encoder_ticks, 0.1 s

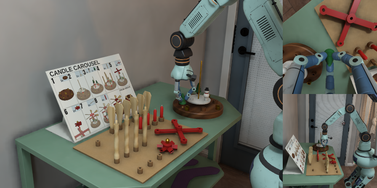R joints 11 22 107 -4 45 -39, 441 -108 954, -3 -7 -100, 86 51 -6, 13, tips 0 -16 146, 12 7 147, -12 7 145. Torso joints 277. Base. Camera -200 1002 1436, 58 -74 -35, -79 -62 2
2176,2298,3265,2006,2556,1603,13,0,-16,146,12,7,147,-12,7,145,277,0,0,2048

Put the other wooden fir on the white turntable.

2249,2351,3177,2006,2587,1575,0,0,-6,141,0,-2,140,-2,2,140,277,0,0,2048
